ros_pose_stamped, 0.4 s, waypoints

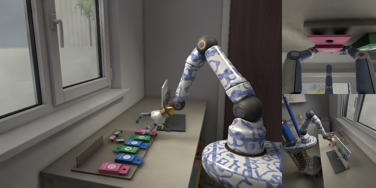R 572 -174 895, 79 1 -61, 30 87 40, 65, tips 0 -38 146, 34 19 147, -39 22 147. Base. Camera 174 983 1351, 32 -92 -21, -95 -33 -2
pose: {position: {x: 0.5716, y: -0.1740, z: 0.8947}, orientation: {x: 0.230, y: 0.868, z: 0.117, w: 0.424}}
gripper: {position: 0.0650}
thumb: {thumb_x: 0.0000, thumb_y: -0.0379, thumb_z: 0.1460}
index: {index_x: 0.0338, index_y: 0.0189, index_z: 0.1465}
middle: {middle_x: -0.0391, middle_y: 0.0221, middle_z: 0.1470}
base: {forward: 0.0000, left: 0.0000, turn_left: 0.000}

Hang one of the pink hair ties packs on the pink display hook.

pose: {position: {x: 0.5557, y: -0.1619, z: 0.9231}, orientation: {x: 0.306, y: 0.860, z: 0.132, w: 0.388}}
gripper: {position: 0.0496}
thumb: {thumb_x: 0.0000, thumb_y: -0.0314, thumb_z: 0.1438}
index: {index_x: 0.0273, index_y: 0.0096, index_z: 0.1440}
middle: {middle_x: -0.0384, middle_y: 0.0218, middle_z: 0.1471}
base: {forward: 0.0005, left: -0.0002, turn_left: 0.000}
